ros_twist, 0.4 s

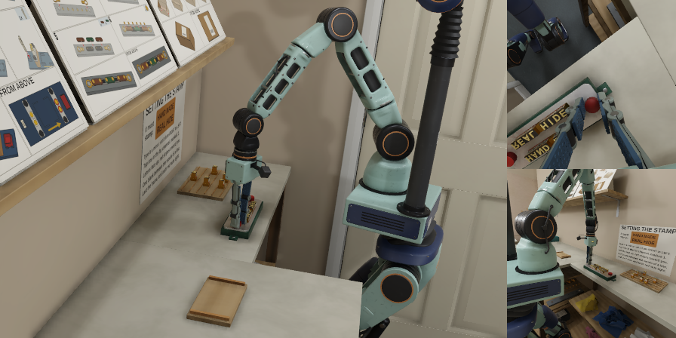R 371 252 873, 0 0 -100, 13 99 0, 24. Base. Camera -293 1864 1665, 34 -87 -35, -91 -40 10

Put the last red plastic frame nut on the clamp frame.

twist: {linear: {x: 0.007, y: 0.011, z: 0.000}, angular: {x: -0.01, y: 0.00, z: -2.15}}
gripper: {position: 0.000}
cmd_vel: {linear: {x: 0.000, y: 0.000}, angular: {z: 0.000}}
